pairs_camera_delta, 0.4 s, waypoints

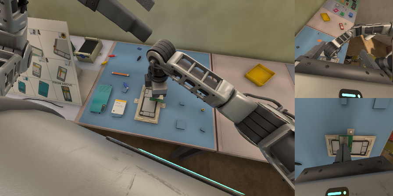R 36 -16 529, 0 48 88, 5 87 -48, 1. L -4 -144 224, 79 41 46, -6 79 -60, 110. Base. Head 22 60. Camera 502, 0 -50 -87

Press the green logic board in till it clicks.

R: position x=-21 y=-19 z=+25 rotation rx=-1.2 ry=+6.9 rz=+12.0 grip=-1 | base forward=+0 left=+0 turn_left=+0.0 | head pan=-0.1 tilt=-0.1
